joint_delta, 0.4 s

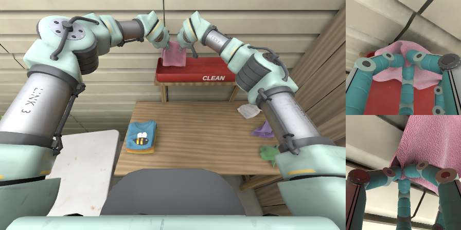R joints 96 8 -78 50 -150 62 121, 839 -56 486, 88 11 -46, -9 99 5, 5, tips 0 -10 143, 11 4 142, -7 6 144. L joints 111 6 -118 49 -115 41 18, 839 48 487, 87 -13 -47, 35 -50 79, 5, tips 0 13 144, 3 -5 142, -13 1 142. Torso joints 428. Base. Head 0 48. Camera 108 0 701, 66 0 -75, 0 -100 0

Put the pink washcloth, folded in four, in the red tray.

R501528450559509500557523t500525482i468484473m530481470 L502513481560442504584523t500473482i474518472m535512473 B500500500
